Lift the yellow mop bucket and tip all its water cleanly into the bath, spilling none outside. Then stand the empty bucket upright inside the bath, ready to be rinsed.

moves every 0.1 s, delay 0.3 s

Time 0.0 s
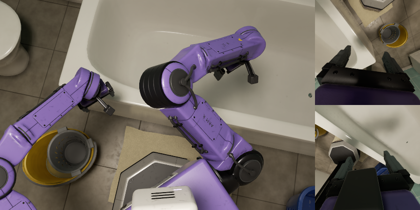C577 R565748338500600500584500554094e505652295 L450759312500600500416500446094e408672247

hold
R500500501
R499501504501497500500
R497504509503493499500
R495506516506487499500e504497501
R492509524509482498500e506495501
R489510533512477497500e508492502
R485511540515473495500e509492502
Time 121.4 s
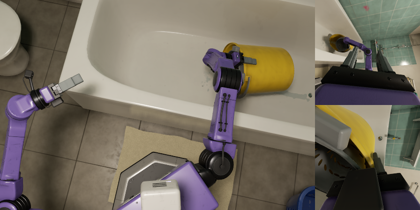C577 R620839376595531499531405511034e564753328 L438739328586506550522406473055e382759220

hold
hold
R500496500501500497500
hold
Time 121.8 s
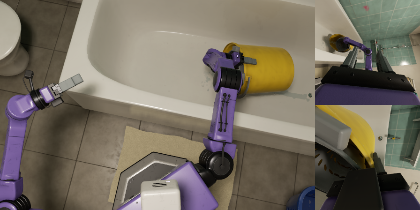C577 R620839376595531499531405511034e564753328 L438739328586506550522406473055e382759220

hold
hold
R499497499500500497500
hold
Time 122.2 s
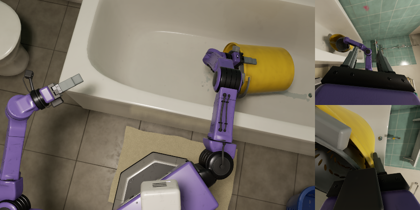C577 R620839376595530499530405510034e564753328 L438739328586506550522406473055e382759220

hold
R500496500501500497500
hold
hold
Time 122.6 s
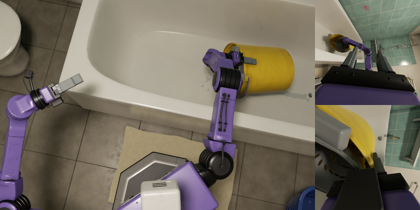C577 R620839376595530499530405511034e564754328 L438739328586506550522406473055e382759220

R500496499501500497500
hold
hold
hold
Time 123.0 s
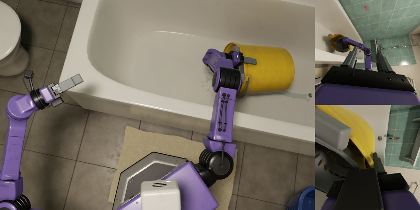C577 R620839376596530499530405510034e564754328 L438739328586506550522406473055e382759220

R499497500501500497500
hold
hold
R500496499
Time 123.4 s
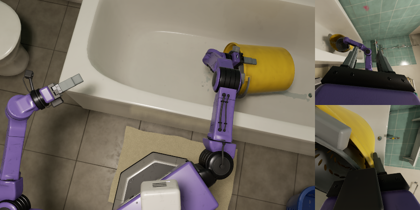C577 R620839376596529499529405510034e564754328 L438739328586506550522406473055e382759220

hold
hold
hold
hold
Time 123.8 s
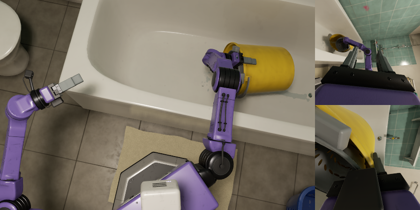C577 R620839376596529499529405510034e563754328 L438739328586506550522406473055e382759220

R500496500501500497500
hold
hold
R499496499500500497500
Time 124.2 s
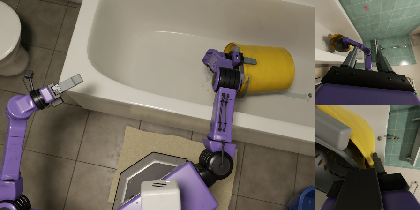C577 R620839376596529499529405510034e564754328 L438739328586506550522406473055e382759220

hold
hold
R500497500501500497500
hold
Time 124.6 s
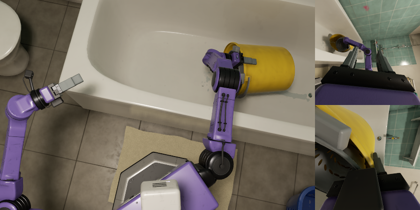C577 R620839376596529499528405510034e563754329 L438739328586506550522406473055e382759220

hold
hold
hold
hold
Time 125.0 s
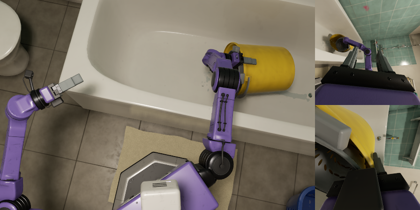C577 R620839376596528499528404509034e563754329 L438739328586506550522406473055e382759220

hold
hold
hold
R500496499500500496500
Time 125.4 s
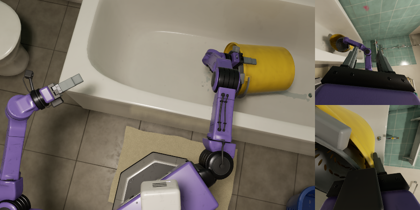C577 R620839376596528499528404509034e563754329 L438739328586506550522406473055e382759220

hold
hold
hold
hold
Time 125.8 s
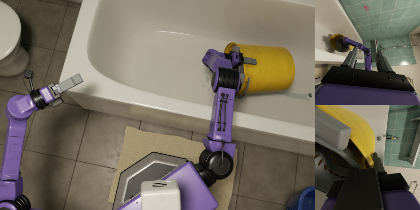C577 R620839376596528499527404510034e563754329 L438739328586506550522406473055e382759220

hold
R500496500501500497500
hold
hold
